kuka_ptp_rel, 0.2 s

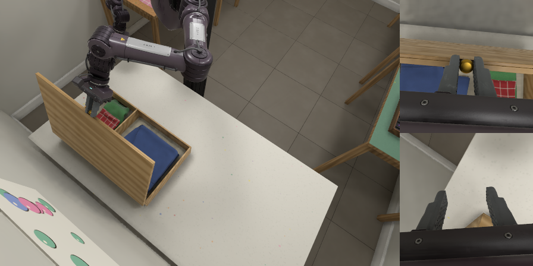R joints 6 56 -46 127 -46 -63 47, 357 -174 176, 41 0 -91, -80 48 -35, 50. L joints 104 67 -93 105 -80 -25 -30, 576 387 455, 54 26 -80, 44 -90 0, 17. Torso joints 904. Base. Camera 477 921 1208, -27 -33 -90, -88 48 9

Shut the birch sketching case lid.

R: PTP_REL {A1 0.00, A2 0.02, A3 -0.03, A4 -0.01, A5 0.08, A6 0.02, A7 -0.05}
L: PTP_REL {A1 -0.37, A2 1.19, A3 -0.01, A4 3.26, A5 -0.65, A6 -0.66, A7 2.21}
L: GRIP(0.0)
